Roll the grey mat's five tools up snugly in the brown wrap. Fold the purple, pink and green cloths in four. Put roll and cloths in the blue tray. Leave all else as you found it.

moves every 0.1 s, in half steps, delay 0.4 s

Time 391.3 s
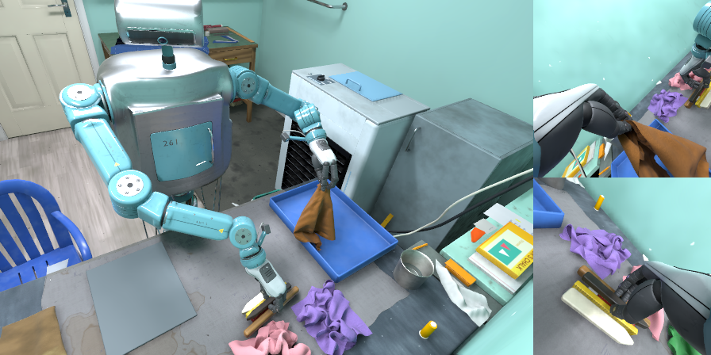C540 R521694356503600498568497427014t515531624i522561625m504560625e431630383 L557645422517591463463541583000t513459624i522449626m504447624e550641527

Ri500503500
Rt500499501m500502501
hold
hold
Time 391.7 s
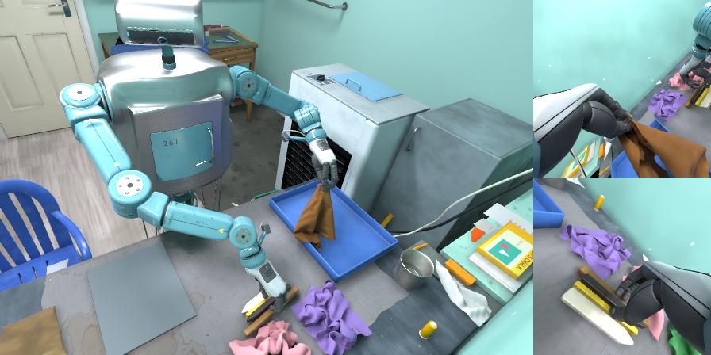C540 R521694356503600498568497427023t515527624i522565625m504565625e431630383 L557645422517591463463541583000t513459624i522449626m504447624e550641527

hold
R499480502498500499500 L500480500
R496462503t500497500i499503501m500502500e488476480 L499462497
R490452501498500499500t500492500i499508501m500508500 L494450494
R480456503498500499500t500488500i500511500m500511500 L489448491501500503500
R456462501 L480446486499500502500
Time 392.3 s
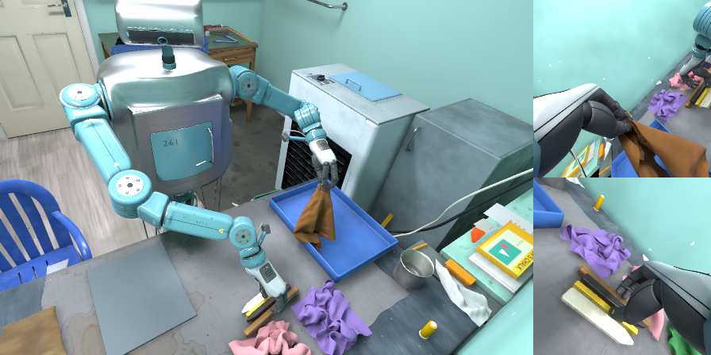C540 R521694356503600498568497427026t515526625i522567625m504568625e431630383 L557645422517591463463541583000t513459624i522449626m504447624e550641527

R430470497500502500500 L470450481
R412476494502502501500 L460456477498500499500
R405482493e409486458 L458464476498500499500
R401488492 L458472476497500498500
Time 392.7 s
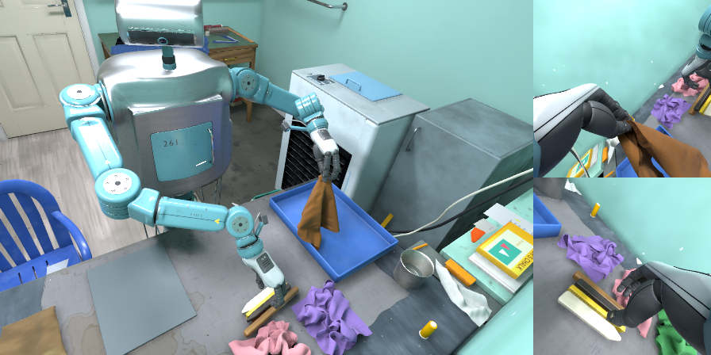C540 R518685357504600496568495427044t515517625i521576625m504577626e427626379 L556635421516591463462540583000t513459624i522449626m504447624e554637522

R399492491502502501500 L456478475
R400494490503502502500 L451482473
R402496491 L446486470498502499500
R402498491e407486494 L436490466
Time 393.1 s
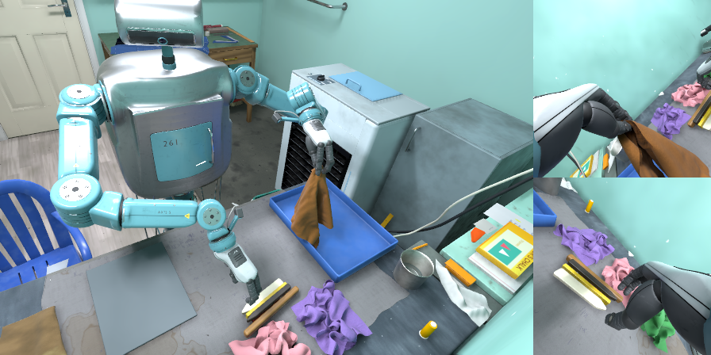C540 R499680356504600496568495427050t514514625i521579625m504579626e410623369 L548626416517591462463542583000t513459624i522449626m504447624e557636509

R403498493501498503500e407482498 L428494462
R410500493503496504500e413484504 L418498458
R421504494503492504500e421488510 L414500456
R431506496503488504500e429488513 L412498457
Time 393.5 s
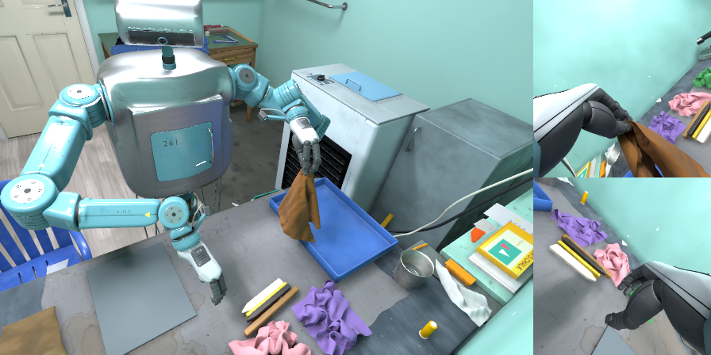C540 R478679354503600497567496426050t514514625i521579625m504579626e390622365 L537623410517590460463544582000t513459624i522449626m504447624e556636495

R437506497503486502500e437488515 L410500461
R447508496502486501500 L412500460
R456508496502486501500 L418500463e454476426
R466508499501488503500 L434500470e474462449
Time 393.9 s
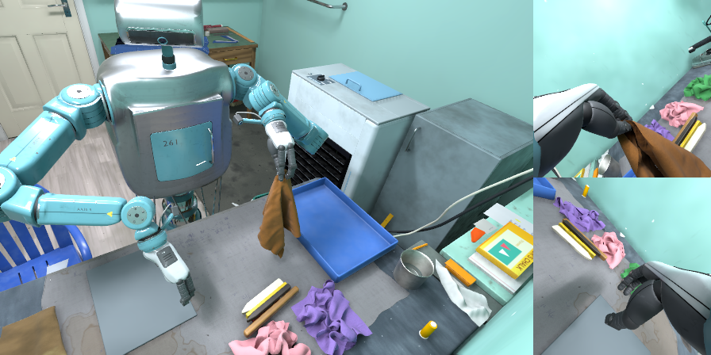C540 R462679353502600498569497428050t514514625i521579625m504579626e371619366 L522622402517590460464544582000t513459624i522449626m504447624e551636474

R478504499501492503500 L454500479e489458466
R489502499 L476500489e495474484
Le498490495
hold
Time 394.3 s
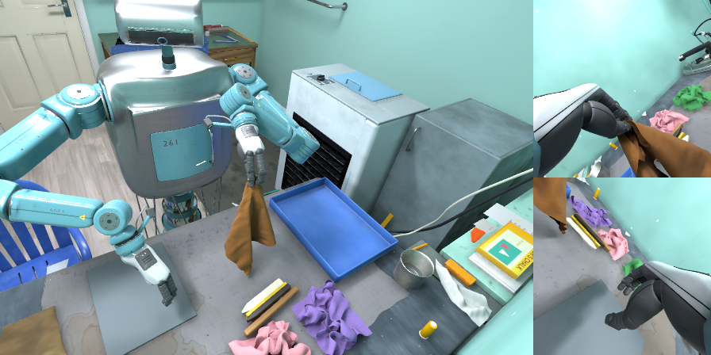C540 R449680353501600500577499436050t514514625i521579625m504579626e359617369 L501622393518590460464544582000t513459624i522449626m504447624e540633455

hold
R500500500
hold
hold
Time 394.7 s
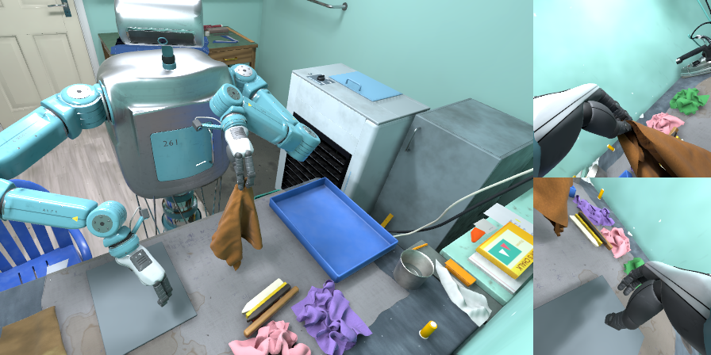C540 R447681352500600500579500438050t514514625i521579625m504579626e356616370 L497622391518590460463544582000t513459624i522449626m504447624e539627451

hold
hold
hold
L500500500500498500500
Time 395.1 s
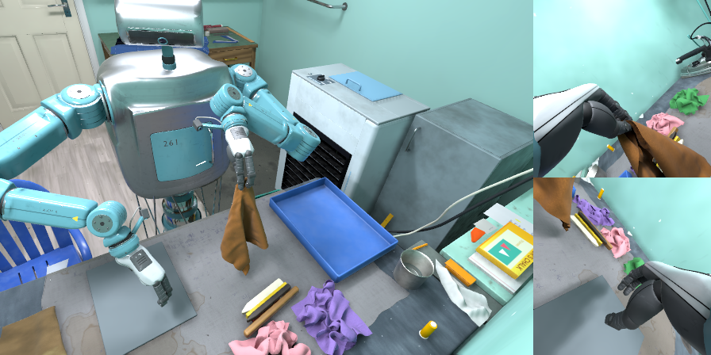C540 R447681352500600500579500438050t514514625i521579625m504579626e356616370 L497622391517590460464544582000t513459624i522449626m504447624e539627451

hold
hold
hold
hold
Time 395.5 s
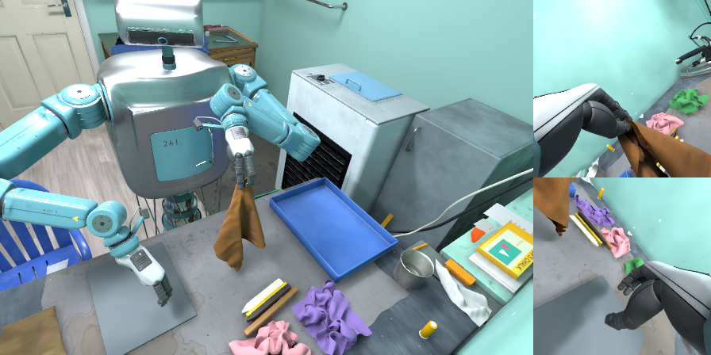C540 R447681352500600500579500438050t514514625i521579625m504579626e356616370 L497622391517590460464544582000t513459624i522449626m504447624e539627451

hold
hold
hold
hold
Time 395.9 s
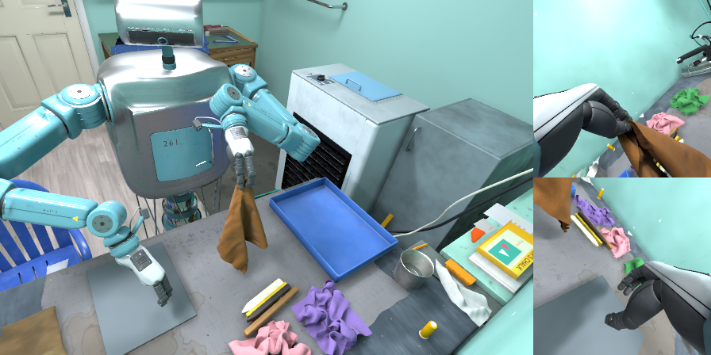C540 R447681352500600500579500438050t514514625i521579625m504579626e356616370 L497622391518590460463544582000t513459624i522449626m504447624e539627451

hold
hold
hold
hold
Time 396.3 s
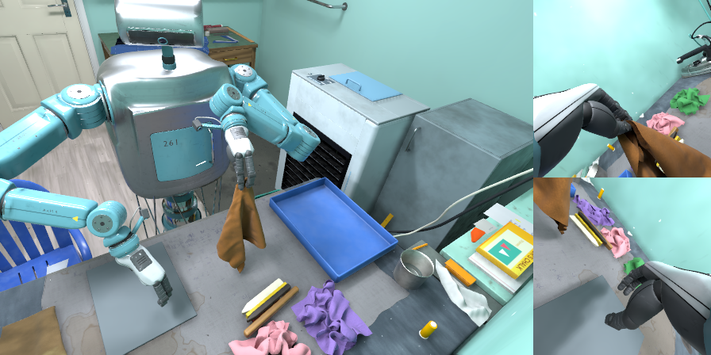C540 R447681352500600500579500438050t514514625i521579625m504579626e356616370 L497622391518590460463544582000t513459624i522449626m504447624e539627451

hold
hold
hold
hold
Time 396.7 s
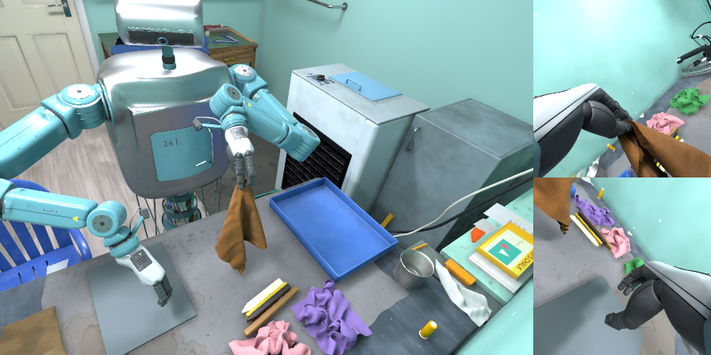C540 R447681352500600500579500438050t514514625i521579625m504579626e356616370 L497622391518590460463544582000t513459624i522449626m504447624e539627451

hold
hold
hold
hold
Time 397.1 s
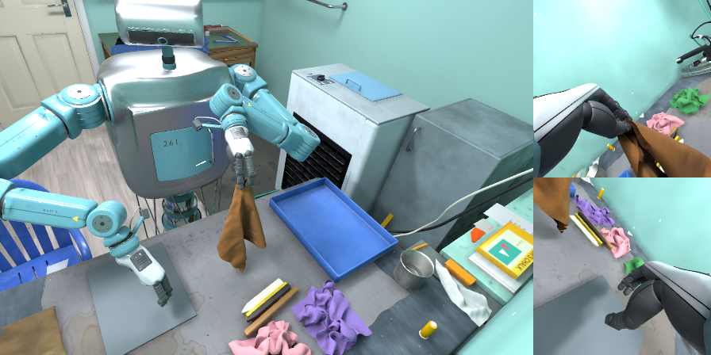C540 R447681352500600500579500438050t514514625i521579625m504579626e356616370 L497622391518590460463544582000t513459624i522449626m504447624e539627451

hold
hold
hold
hold
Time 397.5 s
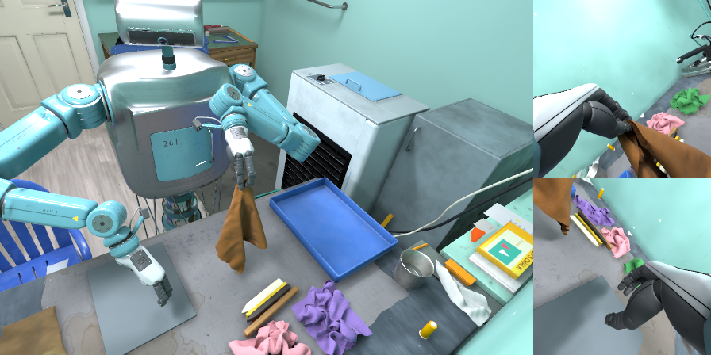C540 R447681352500600500579500438050t514514625i521579625m504579626e356616370 L497622391518590460463544582000t513459624i522449626m504447624e539627451

hold
hold
hold
hold
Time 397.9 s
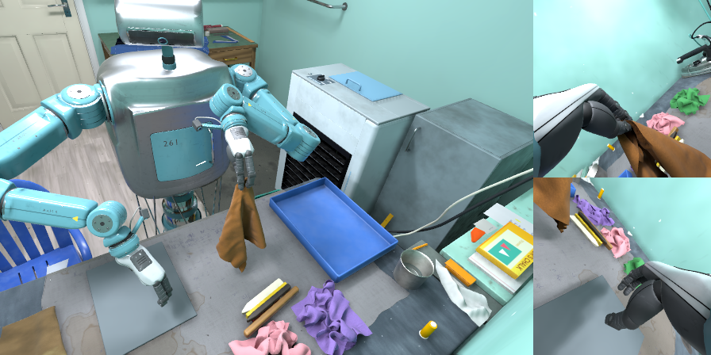C540 R447681352500600500579500438050t514514625i521579625m504579626e356616370 L497622391518590460463544582000t513459624i522449626m504447624e539627451

hold
hold
hold
hold
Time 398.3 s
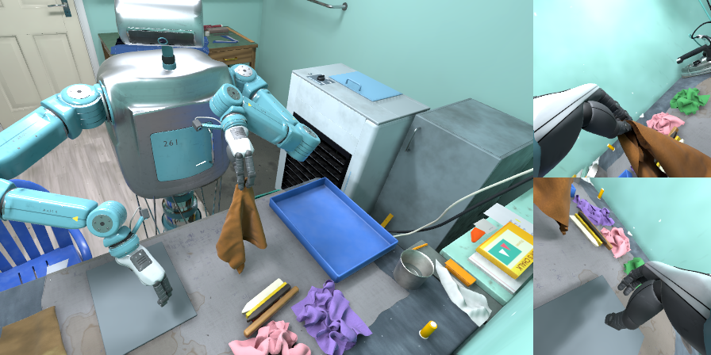C540 R447681352500600500579500438050t514514625i521579625m504579626e356616370 L497622391518590460463544582000t513459624i522449626m504447624e539627451

hold
hold
hold
hold
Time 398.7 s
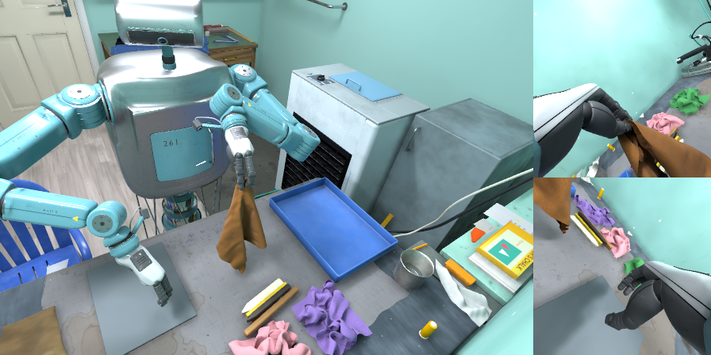C540 R447681352500600500579500438050t514514625i521579625m504579626e356616370 L497622391518590460463544582000t513459624i522449626m504447624e539627451

hold
hold
hold
hold
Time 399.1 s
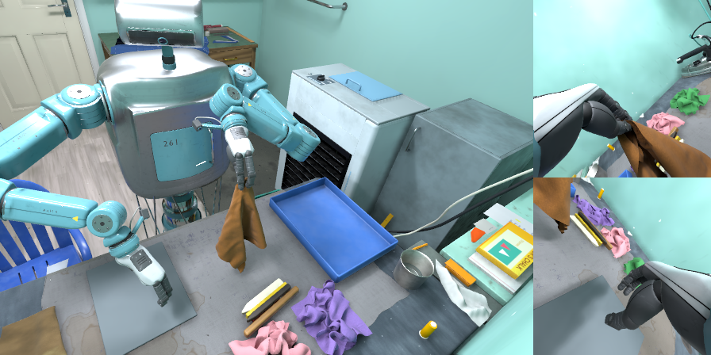C540 R447681352500600500579500438050t514514625i521579625m504579626e356616370 L497622391518590460463544582000t513459624i522449626m504447624e539627451

L502516508502500501500
L506534515503500502500
L509544521503500502500
R502500501 L513546526505500503500
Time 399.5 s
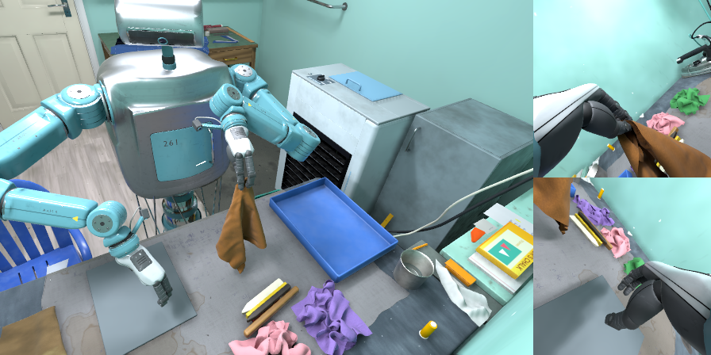C540 R447681352500600500579500438050t514514625i521579625m504579626e356616370 L497622391518590460463544582000t513459624i522449626m504447624e539627451

R510502506500498500500 L516546532507502504500
R520502514500496500500 L518546538508502502500
R530502519500496500500 L522542542508502502500
R536502522500494500500 L519534536507502504500
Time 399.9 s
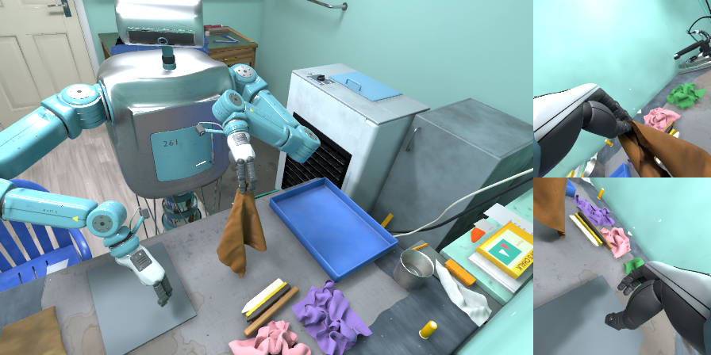C540 R447681352500600500579500438050t514514625i521579625m504579626e356616370 L498629395517591462463541583000t513459624i522449626m504447624e540631454

R525502516 L513520519505500503500
L504506505
hold
hold
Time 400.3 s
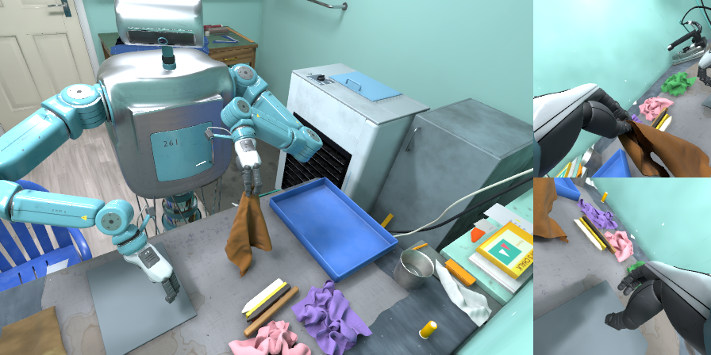C540 R452681355500600500580500440050t514514625i521579625m504579626e359618369 L502638403514593467463536586000t513459624i522449626m504447624e544637464

L500500500
hold
hold
hold
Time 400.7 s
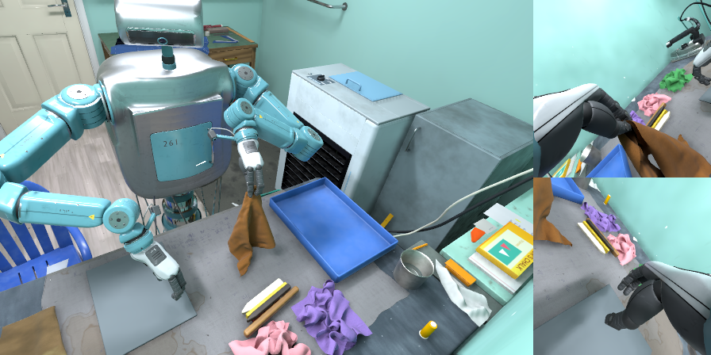C540 R454681357500600500581500441050t515514625i521579625m504579626e362618368 L503640404513594468463534586000t513459624i522449626m504447624e546639467

hold
hold
hold
hold
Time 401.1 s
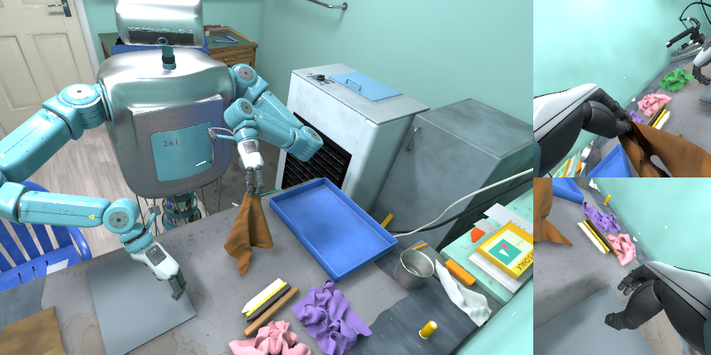C540 R454681357500600500581500441050t515514625i521579625m504579626e362618368 L503640404513594468463534586000t513459624i522449626m504447624e546639467

hold
hold
hold
hold
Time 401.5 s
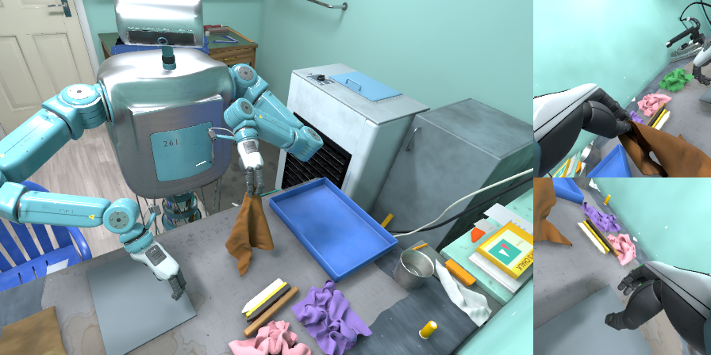C540 R454681357500600500581500441050t515514625i521579625m504579626e362618368 L503640404513594468463534586000t513459624i522449626m504447624e546639467

hold
hold
hold
hold
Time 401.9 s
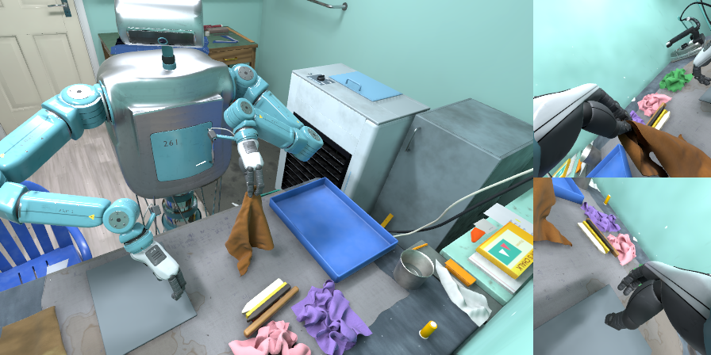C540 R454681357500600500581500441050t515514625i521579625m504579626e362618368 L503640404513594468463534586000t513459624i522449626m504447624e546639467

hold
hold
hold
hold
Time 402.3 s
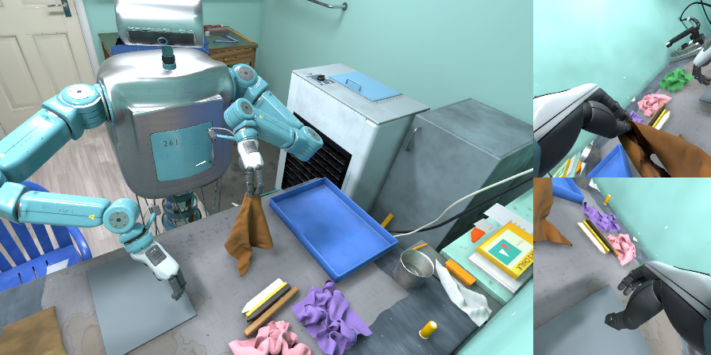C540 R454681357500600500581500441050t515514625i521579625m504579626e362618368 L503640404513594468463534586000t513459624i522449626m504447624e546639467

hold
hold
hold
hold
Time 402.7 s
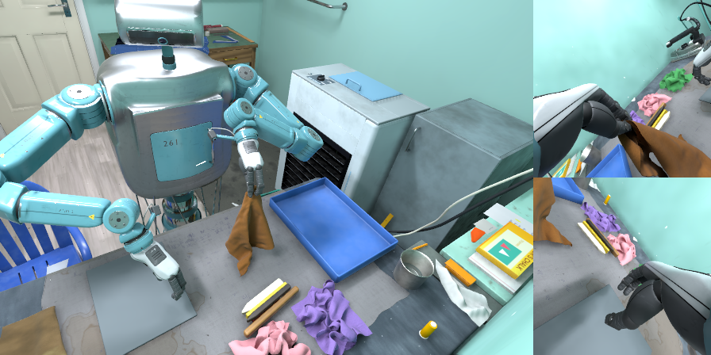C540 R454681357500600500581500441050t515514625i521579625m504579626e362618368 L503640404513594468463534586000t513459624i522449626m504447624e546639467

hold
hold
hold
hold
